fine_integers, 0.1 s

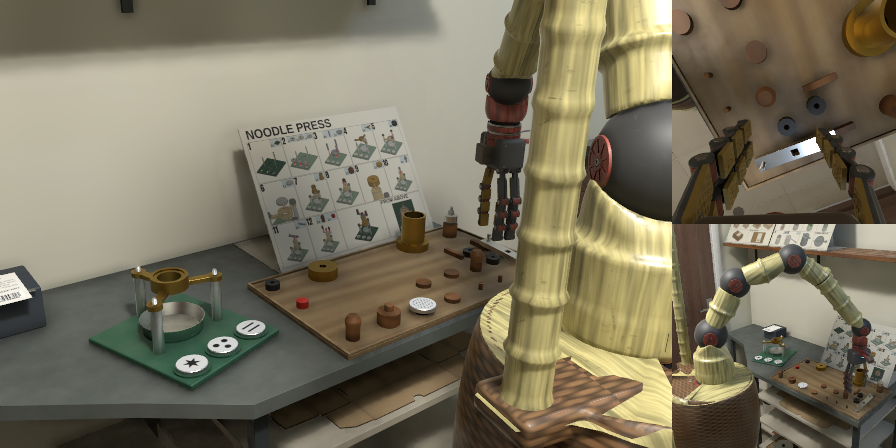R 595 -250 895, 0 2 -100, 99 -16 -1, 72. Base. Camera -429 566 1372, 85 -39 -35, -41 -91 1
59541,-24982,89450,-23827,-20260,-111,7208,0,0,0

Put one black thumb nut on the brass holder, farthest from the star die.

59753,-26097,88554,-23633,-20624,-75,7206,2,0,-1
